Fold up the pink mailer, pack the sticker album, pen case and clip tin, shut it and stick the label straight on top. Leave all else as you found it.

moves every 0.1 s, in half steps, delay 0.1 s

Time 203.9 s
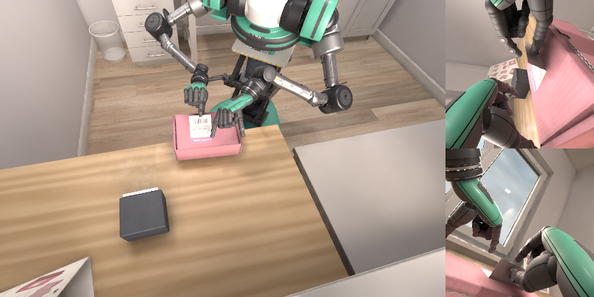C557 R494645378505543410491410457005t515533625i515561626m507544574r490540566l479539559e440640499 L517649361496572430596522517065t515507624i515399625m507456574r490460566l479461560e622646403

L520506520473522491500
L517522517476520492500
L515540512481514494500
L508546505490508495500
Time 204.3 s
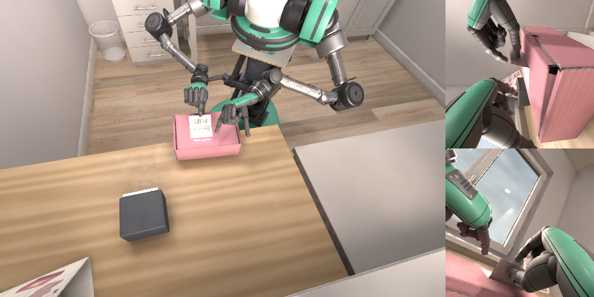C557 R494645378505543410491410457005t515533625i515561626m507544574r490540566l479539559e440640499 L521653365489559420598518499065t515507624i515399625m507456574r490460566l479461560e632646407

L503542503
R500500500 L500528500
L500512500500500500500
Li503501501
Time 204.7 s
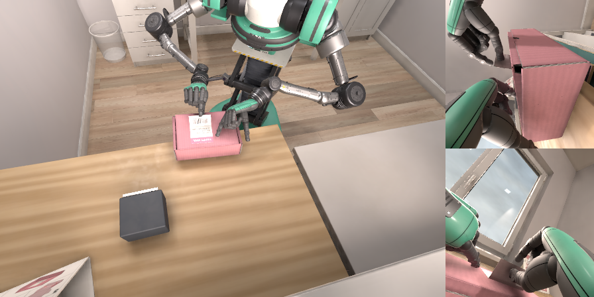C557 R494645379505543410491410457005t515533625i515561626m507544574r490540566l479539559e440640499 L521658365488557419598517497065t515507624i512398624m507456574r490460566l479461560e634647409

hold
L499506498i504502502
R501500497 L502506493i504502501
R502500493 L503508486i505502501
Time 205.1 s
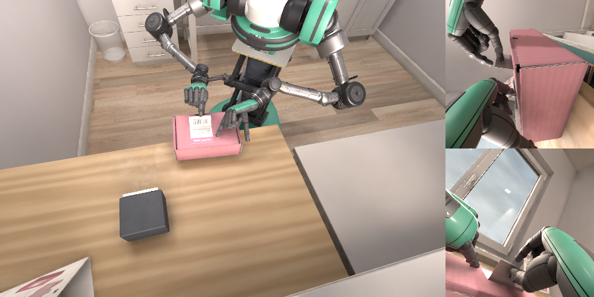C557 R495645378505543410491410457005t515533625i515561626m507544574r490540566l479539559e440640499 L521658365487557419598518497065t515507624i513399625m507456574r490460566l479461560e634647409

R504500482 L507508472
R507500466e508502469 L510508458
R512498451e514504457 L513506448i504501501
R513498442e520508450 L517506441
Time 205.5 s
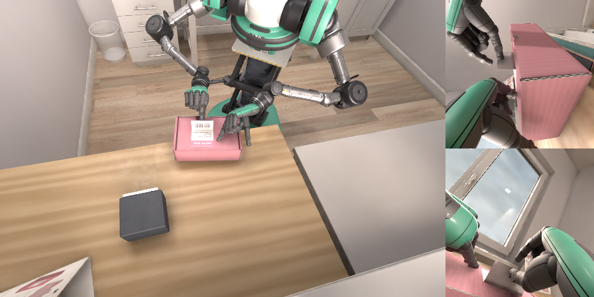C557 R496645372505543410491410457005t515533625i515561626m507544574r490540566l479539559e442641493 L522658358487557419598518497065t515507624i515399625m507456574r490460566l479461560e635645408

R514500439e524510449 L516506434i504502501
R513500438e526508448 L518506432
R513500442e523506453 L515506437i503505502
R510498452e522504460 L514506446i503507502
